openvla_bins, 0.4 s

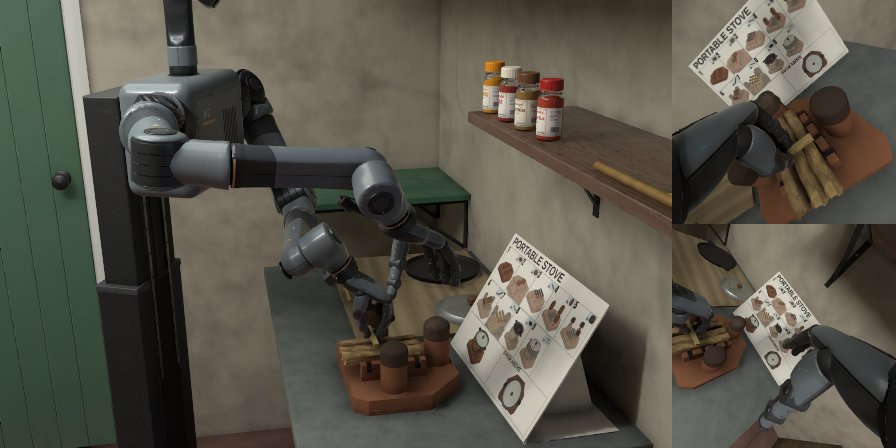R 144 105 1395, 3 95 31, 79 -21 57, 96, tips 17 -13 122, 29 106 123, 6 107 125, -18 107 121. L 79 226 1666, 1 95 30, -99 4 -11, 5, tips 17 -35 123, 24 -57 125, 6 -57 125, -13 -42 57. Base. Camera 845, -3 -95 -31

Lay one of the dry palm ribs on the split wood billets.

128 128 128 128 128 128 255 128 128 128 128 128 128 128 128 128 128 128 128 129 136 130 129 128 129 0 128 128 128 128 128 128 128 128 128 128 128 128 128 128 128
